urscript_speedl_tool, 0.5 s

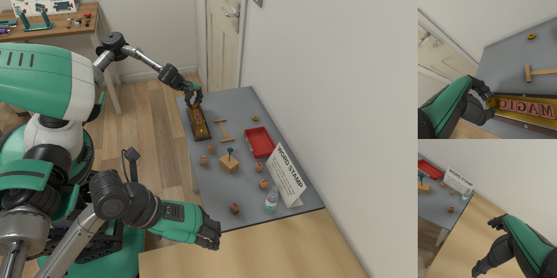R -55 539 242, 0 100 0, 100 0 10, 96, tips 15 -12 123, 21 106 124, 4 106 125, -13 107 122, -28 104 102. L -75 720 905, 0 100 -1, -67 0 -74, 22, tips 16 -29 123, 24 -67 125, 5 -66 124, -9 -40 61, -21 -39 55. Camera 765, -1 72 69, 100 1 0

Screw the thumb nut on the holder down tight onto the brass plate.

speedl(in_tool([0.000, 0.000, 0.000, 0.00, 0.00, 0.00]), a=5) # right
rq_move(0) # right
set_thumb([0.000, 0.000, 0.000]) # right
set_index([0.000, 0.000, 0.000]) # right
set_middle([0.000, 0.000, 0.000]) # right
set_ring([0.000, 0.000, 0.000]) # right
set_little([0.000, 0.000, 0.000]) # right
speedl(in_tool([-0.001, 0.001, 0.000, 0.00, 0.01, -0.34]), a=5) # left
rq_move(207) # left
set_thumb([-0.001, -0.003, 0.001]) # left
set_index([0.000, 0.002, 0.000]) # left
set_middle([0.000, 0.002, 0.000]) # left
set_ring([0.000, 0.000, 0.000]) # left
set_little([0.000, 0.000, 0.000]) # left
